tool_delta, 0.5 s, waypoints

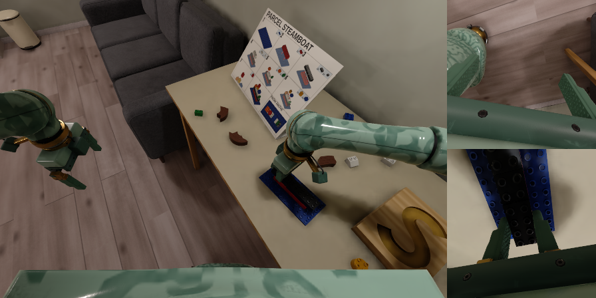R 185 529 264, 1 100 -1, -79 0 -61, 30. L -374 466 258, -1 100 1, -1 -1 100, 110. Base. Head 0 56. Camera 579, 0 83 56, 100 0 0

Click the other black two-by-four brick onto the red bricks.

R500501512500500500490 L500500500 B500500500
